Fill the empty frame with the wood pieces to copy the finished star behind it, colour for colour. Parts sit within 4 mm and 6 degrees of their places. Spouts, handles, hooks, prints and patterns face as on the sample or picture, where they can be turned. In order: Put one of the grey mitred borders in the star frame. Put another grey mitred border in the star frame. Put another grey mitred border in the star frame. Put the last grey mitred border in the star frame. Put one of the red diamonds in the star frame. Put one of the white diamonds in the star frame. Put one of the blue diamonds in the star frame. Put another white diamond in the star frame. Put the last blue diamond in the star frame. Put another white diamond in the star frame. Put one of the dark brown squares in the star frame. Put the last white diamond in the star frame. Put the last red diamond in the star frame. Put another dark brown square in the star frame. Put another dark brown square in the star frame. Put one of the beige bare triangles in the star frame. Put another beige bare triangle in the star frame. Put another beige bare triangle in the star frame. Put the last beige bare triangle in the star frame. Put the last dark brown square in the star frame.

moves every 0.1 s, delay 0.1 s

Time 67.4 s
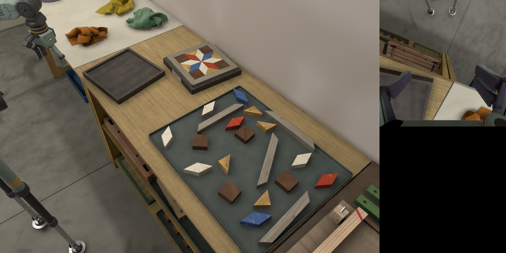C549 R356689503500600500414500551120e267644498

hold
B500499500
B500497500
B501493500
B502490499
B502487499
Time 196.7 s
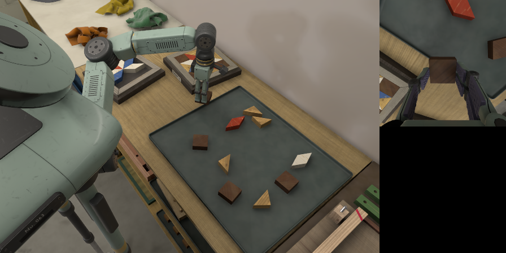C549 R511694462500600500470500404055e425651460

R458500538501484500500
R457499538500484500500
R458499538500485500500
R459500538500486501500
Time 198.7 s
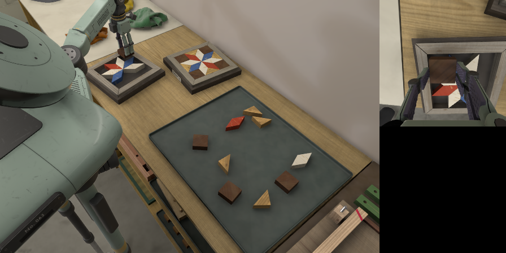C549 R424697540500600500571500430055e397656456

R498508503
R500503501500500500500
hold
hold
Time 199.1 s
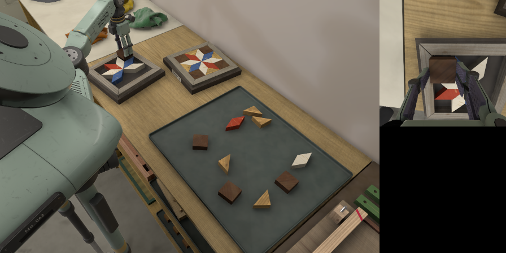C549 R423700541500600500572500431055e398657456

hold
hold
R500501499
R501503499
R500505499
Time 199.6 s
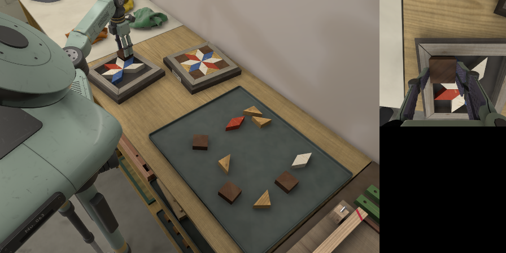C549 R423701541500600500572500430055e398658456

R500507500
R500508500
R501508500
R500508500
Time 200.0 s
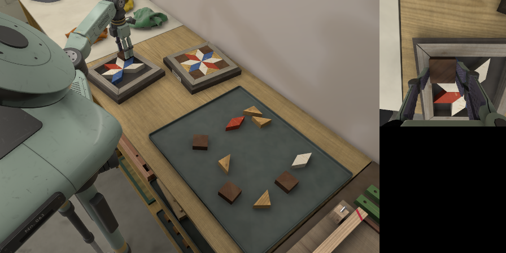C549 R423704541500600500572500430055e397659456

R500506501
R500504501
R501502500
R500501500
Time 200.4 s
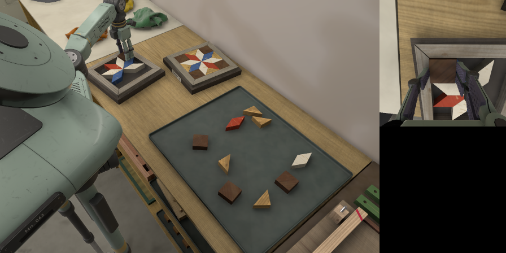C549 R423706541500600500572500431055e396660456

hold
R500500500
hold
R500500500500500500510
R500500500500500500506
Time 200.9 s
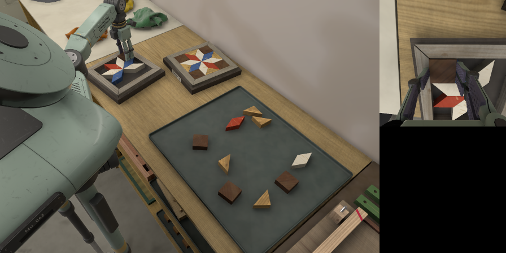C549 R423706541500600500572500430055e396660456

hold
hold
hold
hold
R503492497
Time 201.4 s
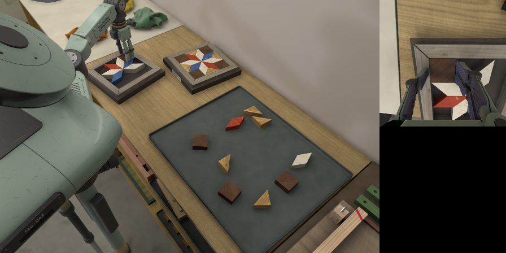C549 R423706541500600500572500430061e396660456

R508485493500499500491
R520484483
R532489473500499500500
R539494467
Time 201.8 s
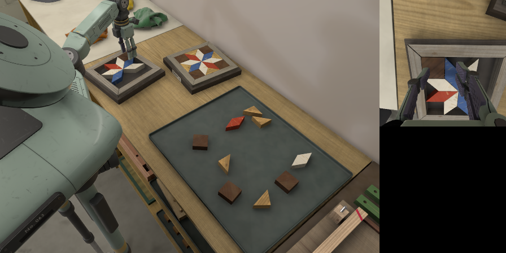C549 R429701536500600500572501431052e395658455

R543497465500499500500
R543499464e496500498
R543500464499499499500
R543501464499498499500
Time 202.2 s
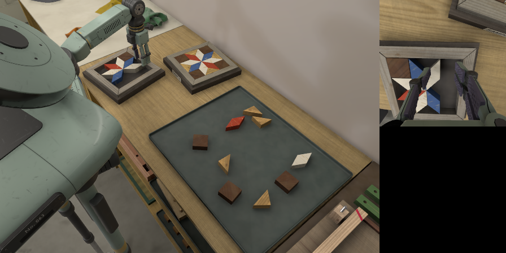C549 R447700521499600501573502432052e391656453

R544500464
R544500464499499500500
R544501463
R543501464499499499500
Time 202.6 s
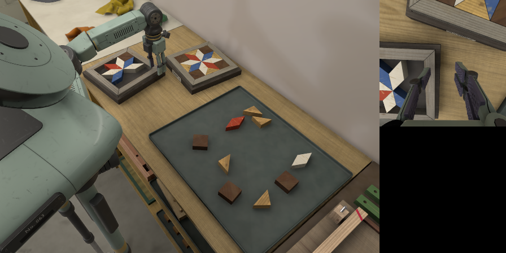C549 R466700505499600501575501433052e393654453

R543500464499498499500
R544500463
R543500464
R543500465500499500500
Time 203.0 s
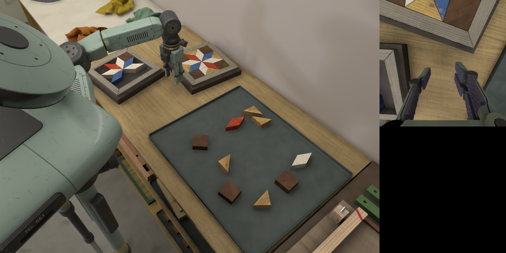C549 R484700489499600500576501435052e400652456

R543500465
R544501463499499499500
R543501464499499499500
R542500464500499500500
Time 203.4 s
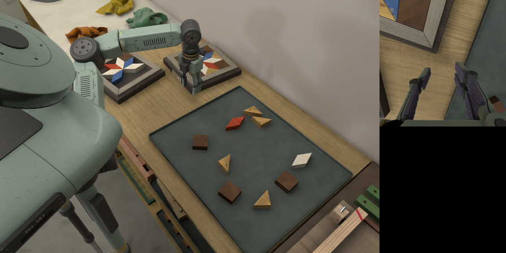C549 R503700474499600500577501436052e413649458

R544500463500499500500
R544500464500499499500
R543500465500499499500
R542500464
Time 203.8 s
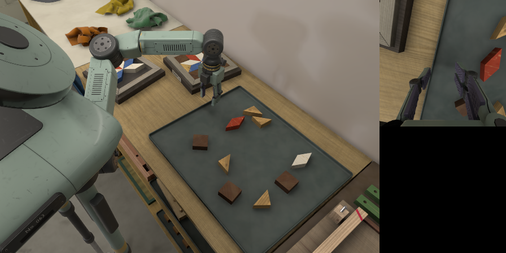C549 R521700458499600501578501437052e430647459

R543500463499499500500e544501496
R543500464499498499500
R544501464
R543500464501499500500
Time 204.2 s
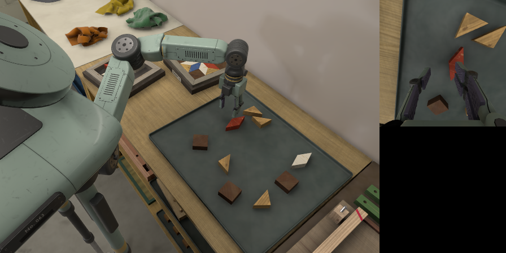C549 R540700443499600500579500439052e449646457

R543500464
R543500465500499499500
R544500464
R543501464500499499500
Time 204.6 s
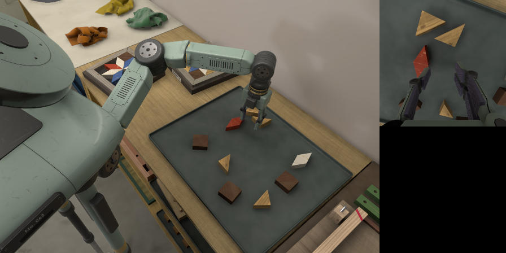C549 R558700427499600500580501440052e469646449

R543501464
R543500464500499499500
R543500463500498499500
R542502465
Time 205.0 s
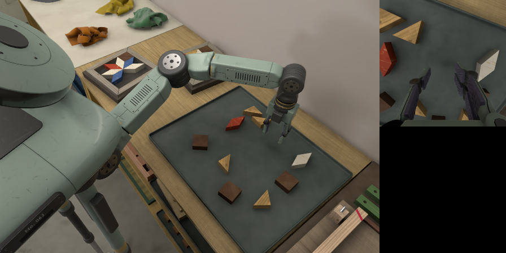C549 R577701411499600500581501441052e488648436

R541503467
R537505470500499499500
R530507475
R520509485
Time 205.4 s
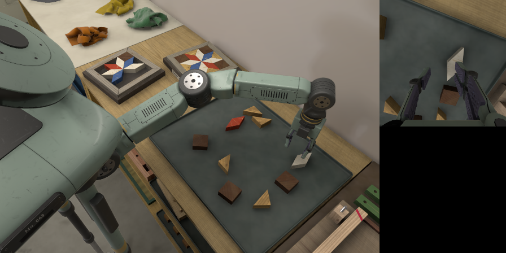C549 R593702397499600500582501443052e505652418

R511509492
R505506498
hold
hold
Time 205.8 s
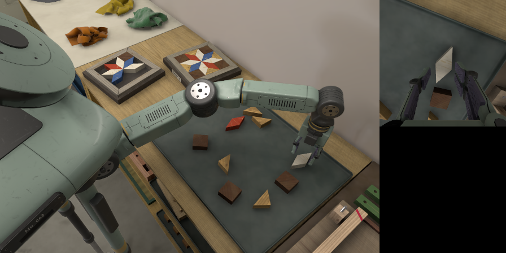C549 R598705394500600500582500443052e510655410

hold
R500505499
R500511498
R500515498
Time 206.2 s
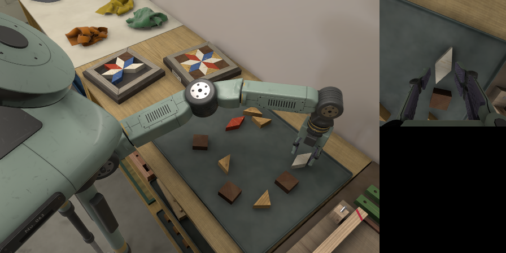C549 R598707394500600500582500443052e509655411

R500515499
R501511500
R500505501
R500502500
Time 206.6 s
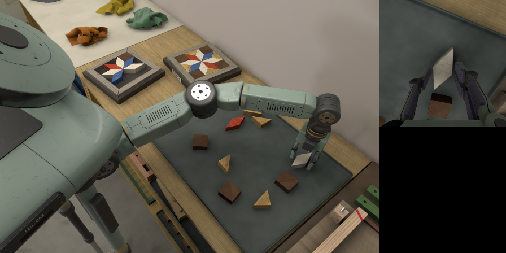C549 R598712393500600500582500443052e510658412

hold
R500500500500500500460
R500500500500500500460
R500500500500500500460
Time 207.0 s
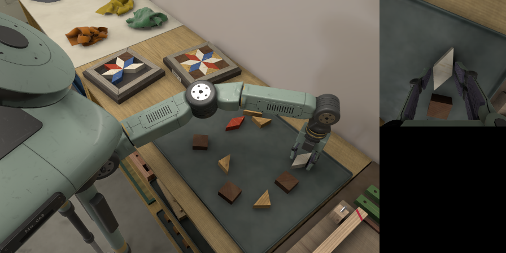C549 R598712393500600500582500443048e510658412

R500500500500500500460
R500500500500500500461
hold
hold
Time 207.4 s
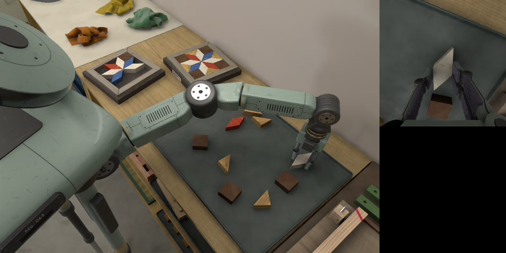C549 R598712393500600500582500443038e510658412

hold
hold
hold
R500491500
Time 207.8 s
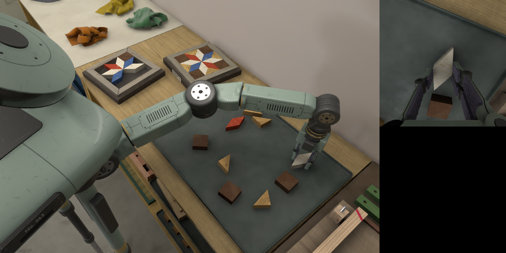C549 R598712393500600500582500443038e510658412

R499481501
R492470505500498500500
R483465511500496500500
R470471520500493501500
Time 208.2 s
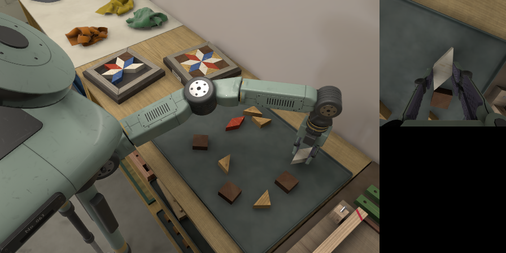C549 R596703395500600500583500444038e509655412

R460482526500491501500
R455491530500490501500
R454496531499490501500
R453499530499490501500
